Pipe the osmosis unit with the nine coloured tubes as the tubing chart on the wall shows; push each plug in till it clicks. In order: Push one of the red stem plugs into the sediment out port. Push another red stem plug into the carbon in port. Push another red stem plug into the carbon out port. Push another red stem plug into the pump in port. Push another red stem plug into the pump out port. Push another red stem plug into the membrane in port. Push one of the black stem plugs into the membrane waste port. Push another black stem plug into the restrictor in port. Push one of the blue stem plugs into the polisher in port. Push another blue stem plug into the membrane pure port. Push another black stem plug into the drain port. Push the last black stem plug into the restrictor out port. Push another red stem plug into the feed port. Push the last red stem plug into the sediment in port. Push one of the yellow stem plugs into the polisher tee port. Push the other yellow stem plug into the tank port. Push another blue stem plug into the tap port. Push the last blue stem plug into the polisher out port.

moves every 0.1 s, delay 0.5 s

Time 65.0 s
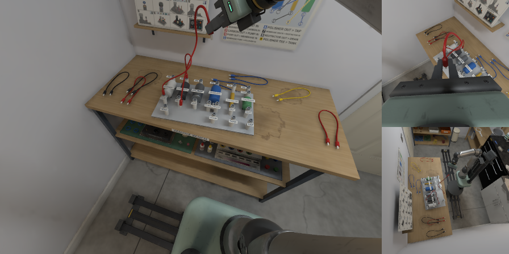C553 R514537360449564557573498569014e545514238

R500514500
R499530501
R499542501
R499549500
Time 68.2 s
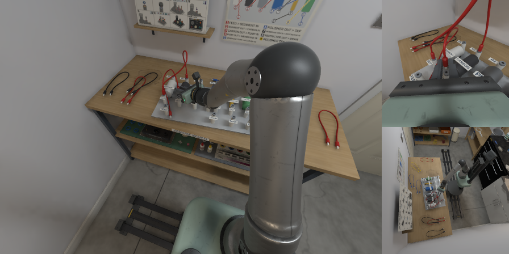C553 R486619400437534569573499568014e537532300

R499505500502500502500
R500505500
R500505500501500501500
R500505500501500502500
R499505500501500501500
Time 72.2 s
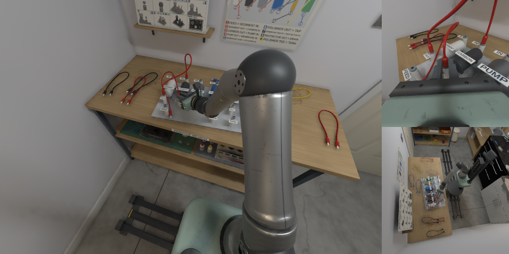C553 R485629400435529570573499568014e535538307

R502482498
R505469494
R513462485
R519457478499499499500
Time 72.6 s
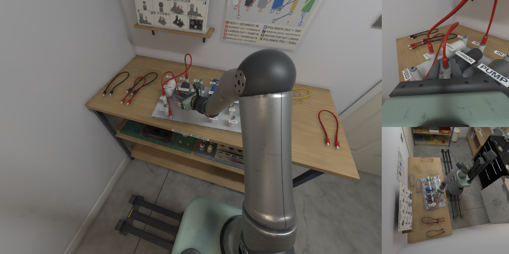C553 R485629400435529570573499568027e535538307

R520455476497496496500
R514456478494493493500
R505460485492491489500
R498463491491490486500
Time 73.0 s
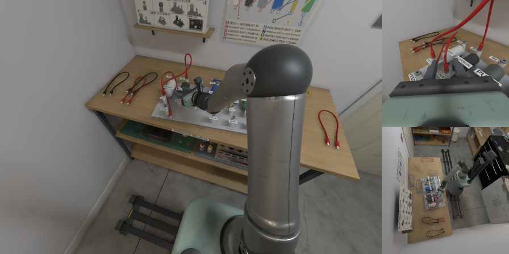C553 R487619398435529570573499568041e536534302

R488474490490491483500
R477489483490493480500
R471507480490497478500
R471527479490502477500
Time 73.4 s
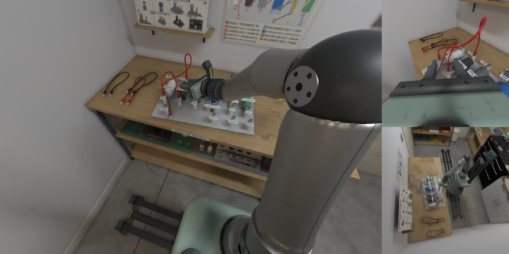C553 R494600388433538564568498573041e542522283

R476543482491506477500
R486554488492509479500e464509511
R495555494493509483500e461513514
R498552499494508486500e463515517
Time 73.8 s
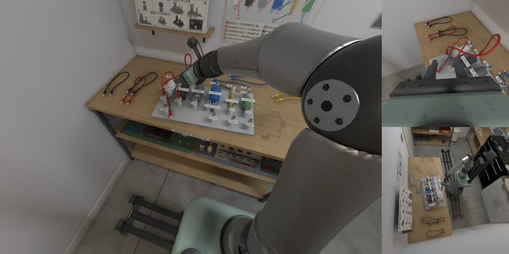C553 R487592382440564548557492581041e541518273

R500547502495507489500
R499539504496505493500
R498531505498504496500
R498524506499502498500
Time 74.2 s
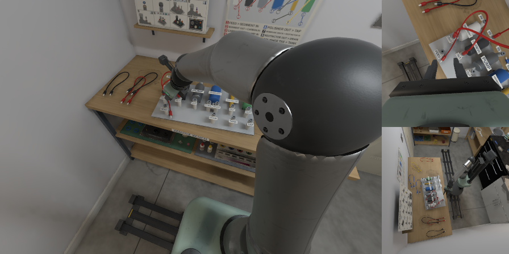C553 R479611376469585543561484577041e529520275

R499516505
hold
hold
hold
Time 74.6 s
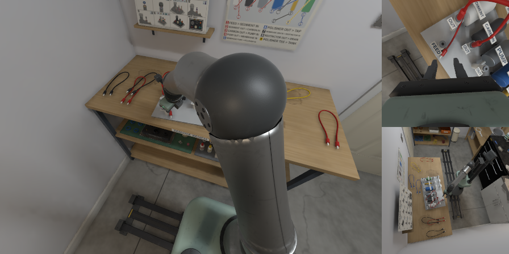C553 R478630377485591539565480573041e515527282

R499500500
hold
hold
R500501500
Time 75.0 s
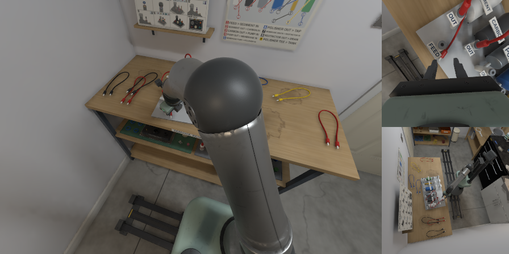C553 R478636378486591539566479572041e512530286

hold
hold
hold
R499508503500500499500
R499516506499500499500
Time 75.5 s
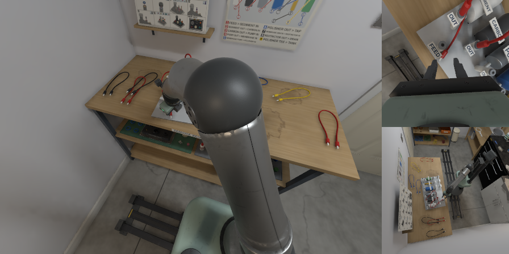C553 R477636378486591539566479572041e512530286

R498520507
R498518507
R498515507
R499511505
R499506502
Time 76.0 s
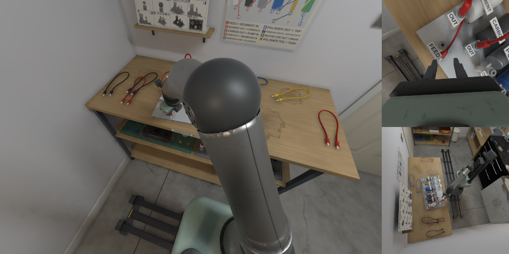C553 R477637379487591539566479572041e511531287

hold
hold
hold
R500500500500501499460
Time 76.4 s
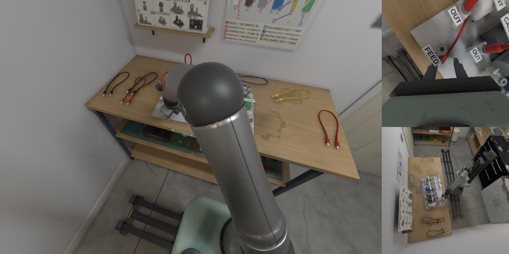C553 R476645382487592538566479573041e509536293

hold
R500500500500500500500
hold
hold
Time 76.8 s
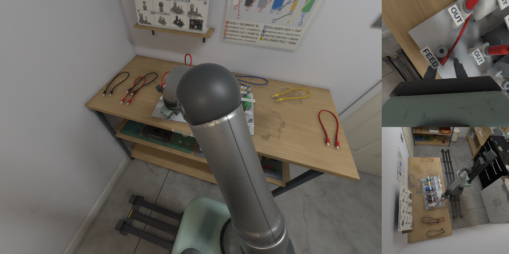C553 R476647383487592538566480573041e508536294

hold
hold
hold
hold
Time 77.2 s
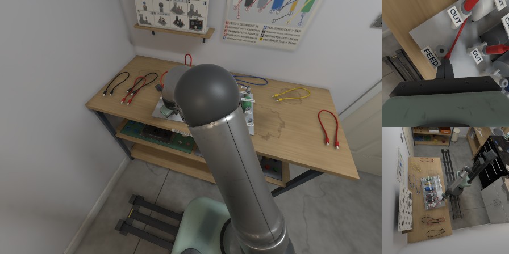C553 R476646383488592538566479572000e507536294

hold
R503496497499499504500
R505488493498497509540
R508485494498496513500
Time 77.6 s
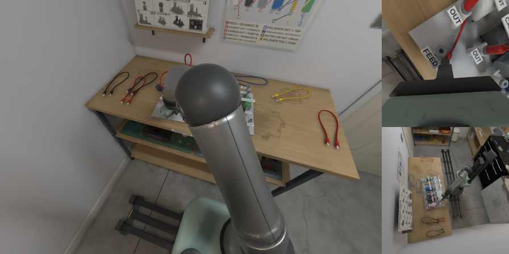C553 R476645383488592538566479572000e508536293

R507488495498495514500
R506492498498495513500
R504494499499496510500
R502497499499498506500
hold
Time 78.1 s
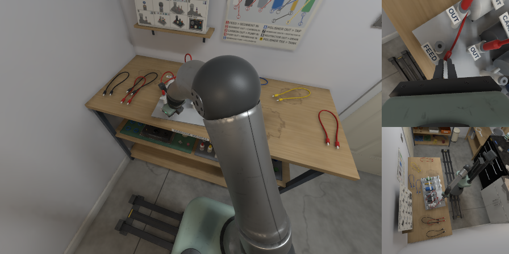C553 R478642381478591536566486574024e514533294

hold
hold
hold
hold
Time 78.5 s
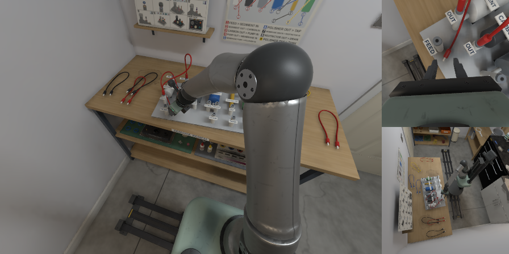C553 R480639380462586533562498578040e532531297

hold
R501500500
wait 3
R500505507499494499500
R500510514498489498500
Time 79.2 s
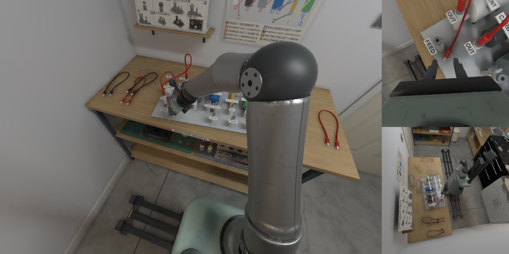C553 R480639380461586532562499578040e534531298

R498515514498490498500e496516519
R494515510499494499500e493514516
R493515506e495511512
R496512504e497508508
R497506501e499504504
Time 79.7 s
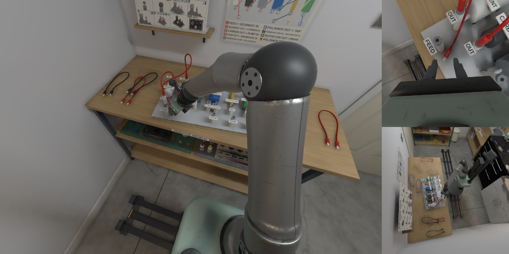C553 R480640381460587530559499581040e534532300

hold
R499505502500500499460
hold
hold
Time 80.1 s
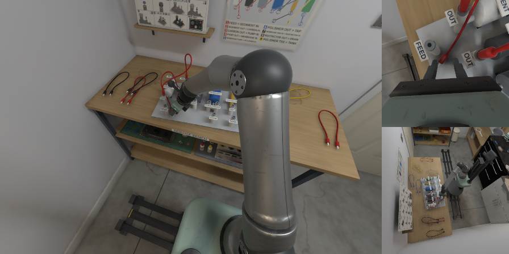C553 R478646385459588524551500586040e532538307

hold
R499509504501501500500
hold
hold
